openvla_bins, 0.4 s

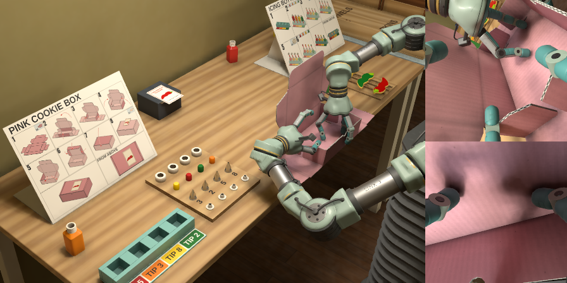R 427 -20 1900, 9 90 43, 99 -7 -8, 80, tips 0 -49 147, 42 24 146, -41 23 147. L 301 -35 1788, 63 -29 72, 61 76 -23, 95, tips 0 52 147, 52 -30 147, -44 -32 147. Base. Camera 1123, 1 -81 -59

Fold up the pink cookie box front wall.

128 128 128 128 128 128 147 128 128 128 129 129 128 127 128 128 129 128 128 128 128 128 205 128 134 128 128 128 128 124 128 127 128 128 128
